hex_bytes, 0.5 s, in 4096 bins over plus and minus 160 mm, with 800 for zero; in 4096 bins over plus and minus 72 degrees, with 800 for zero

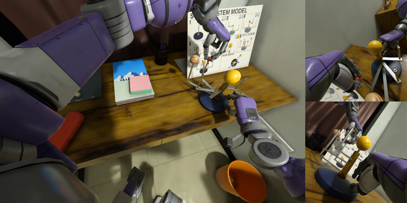R 324 377 264, 8 67 74, 7 -74 66, 13, tips 15 34 124, 21 61 126, 4 62 126, -12 62 122. L 242 257 411, 2 100 -3, -98 3 22, 8, tips 14 -35 124, 24 -56 125, 6 -60 124, -10 -43 56. Base. Head 30 55. Camera 418, 0 82 57, 100 0 0

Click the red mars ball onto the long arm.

800800800800800800C1B7F67F2801800800800800800800800800800804806778800800800FFF7F183E8218027E28138077ED816800800800800800800800800
